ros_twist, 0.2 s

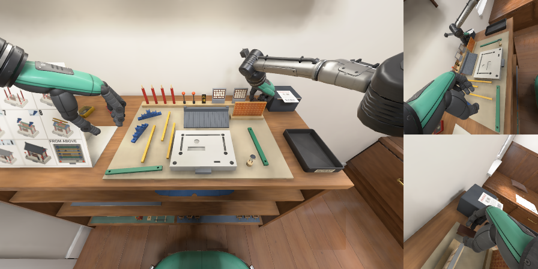R 736 -251 46, 26 4 -96, 16 -99 0, 24, tips 15 27 125, 24 66 125, 6 66 125, -10 40 66, -22 39 60. L 414 210 188, 0 0 -100, -65 76 0, 30, tips 15 -24 124, 21 -69 125, 4 -69 125, -12 -70 122, -28 -72 109. Base. Head 0 33. Camera 196 0 390, 68 0 -73, 0 -100 0

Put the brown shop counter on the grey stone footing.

right_twist: {linear: {x: 0.000, y: 0.000, z: -0.051}, angular: {x: 0.00, y: 0.00, z: 0.00}}
right_gripper: {position: 0.024}
right_thumb: {thumb_x: 0.000, thumb_y: 0.000, thumb_z: 0.000}
right_index: {index_x: 0.000, index_y: 0.000, index_z: 0.000}
right_middle: {middle_x: 0.000, middle_y: 0.000, middle_z: 0.000}
right_ring: {ring_x: 0.000, ring_y: 0.000, ring_z: 0.000}
right_little: {little_x: 0.000, little_y: 0.000, little_z: 0.000}
left_twist: {linear: {x: 0.000, y: 0.000, z: 0.000}, angular: {x: 0.00, y: 0.00, z: 0.00}}
left_gripper: {position: 0.030}
left_thumb: {thumb_x: 0.000, thumb_y: 0.000, thumb_z: 0.000}
left_index: {index_x: 0.000, index_y: 0.000, index_z: 0.000}
left_middle: {middle_x: 0.000, middle_y: 0.000, middle_z: 0.000}
left_ring: {ring_x: 0.000, ring_y: 0.000, ring_z: 0.000}
left_little: {little_x: 0.000, little_y: 0.000, little_z: 0.000}
cmd_vel: {linear: {x: 0.000, y: 0.000}, angular: {z: 0.00}}
head: {pan: 0.00, tilt: 0.00}
